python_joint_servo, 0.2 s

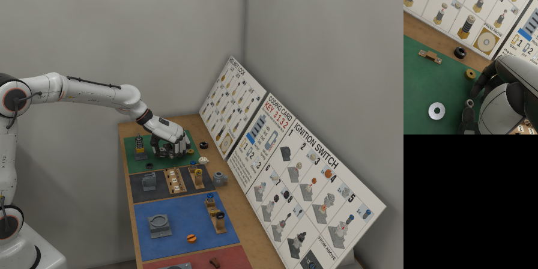R joints 0 13 103 -56 52 62, 671 -97 -1, 2 -2 -100, 64 -76 3, 11, tips 25 44 154, 25 90 157, 8 61 105, -15 57 94, -31 55 84. Torso joints 329. Base. Camera -207 -997 800, 66 57 -49, 64 -76 -1
arm.servo_j([0.005, 0.227, 1.801, -0.984, 0.915, 1.076])
arm.gripper.move(0.011)
arm.move_thumb(0.025, 0.044, 0.154)
arm.move_index(0.025, 0.090, 0.157)
arm.move_middle(0.008, 0.061, 0.105)
arm.move_ring(-0.015, 0.057, 0.094)
arm.move_little(-0.031, 0.055, 0.084)
torso.move(0.329)
base.move(0.000, 0.000, 0.000)

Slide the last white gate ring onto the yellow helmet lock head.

arm.servo_j([0.004, 0.231, 1.805, -0.988, 0.909, 1.085])
arm.move_ring(-0.014, 0.057, 0.094)
arm.move_little(-0.030, 0.055, 0.084)
